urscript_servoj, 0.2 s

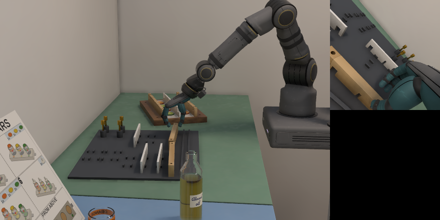R joints -59 29 -41 114 20 9 8, 507 156 906, 0 0 -100, 100 1 0, 26, tips 13 20 105, 18 59 105, 3 59 105. Torso joints 551. Base. Camera 368 1724 1370, 11 -96 -25, -99 -11 -1
servoj([-1.0224, 0.5123, -0.7143, 1.9920, 0.3425, 0.1594, 0.1390])
rq_move(173)
set_thumb([0.013, 0.020, 0.105])
set_index([0.018, 0.059, 0.105])
set_middle([0.003, 0.059, 0.105])
set_torso([0.551])
set_base([0.000, 0.000, 0.0000])

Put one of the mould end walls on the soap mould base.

servoj([-0.9836, 0.5534, -0.6655, 1.9862, 0.3618, 0.1208, 0.1394])
rq_move(174)
